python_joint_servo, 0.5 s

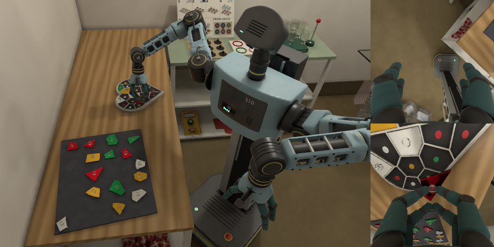R joints 69 139 -98 116 -71 60 15, 165 -544 80, 16 16 -97, -69 72 0, 10, tips 19 -13 131, 19 14 131, -19 7 128, -19 -7 129. L joints -23 130 37 114 -53 82 -48, 405 245 285, 0 0 -100, 0 -100 0, 112, tips 19 66 131, 19 -66 131, -19 -66 131, -19 66 131. Torso joints 673. Base. Camera 839 374 995, -54 -47 -70, -69 72 4
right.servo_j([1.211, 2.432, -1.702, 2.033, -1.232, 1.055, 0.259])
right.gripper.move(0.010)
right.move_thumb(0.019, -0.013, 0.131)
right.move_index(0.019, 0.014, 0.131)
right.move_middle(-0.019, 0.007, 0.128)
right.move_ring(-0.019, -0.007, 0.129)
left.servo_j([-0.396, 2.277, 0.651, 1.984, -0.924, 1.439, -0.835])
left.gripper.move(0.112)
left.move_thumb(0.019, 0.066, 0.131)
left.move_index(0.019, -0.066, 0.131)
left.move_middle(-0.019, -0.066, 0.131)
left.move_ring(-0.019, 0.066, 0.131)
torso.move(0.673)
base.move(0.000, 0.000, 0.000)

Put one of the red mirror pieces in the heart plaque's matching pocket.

right.servo_j([1.211, 2.431, -1.702, 2.034, -1.233, 1.055, 0.260])
right.gripper.move(0.000)
right.move_thumb(0.019, -0.008, 0.129)
right.move_index(0.019, 0.006, 0.128)
right.move_middle(-0.019, 0.005, 0.129)
right.move_ring(-0.019, -0.006, 0.128)
base.move(0.002, 0.001, -0.180)
